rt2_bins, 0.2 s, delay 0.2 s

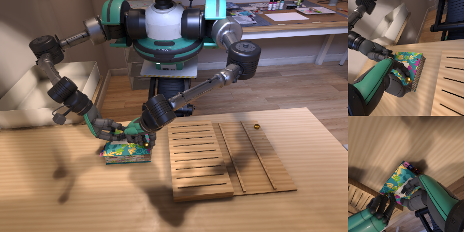R 507 -92 82, -15 92 -35, 6 -35 -93, 11, tips 15 34 125, 23 60 125, 6 61 126, -10 40 66, -21 39 60. L 531 -8 62, 0 2 -100, 55 84 2, 22, tips 15 -28 124, 24 -65 125, 7 -66 125, -10 -41 65, -22 -39 59. Base. Camera 990 154 570, -76 -11 -64, -12 99 -3

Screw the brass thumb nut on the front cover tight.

0 128 128 128 128 128 128 216 128 128 128 128 128 128 128 128 128 128 128 128 128 128 128 128 128 128 128 127 198 196 128 128 128 128 128 128 128 128 128 128 128 128 128 128 128 128 128 128
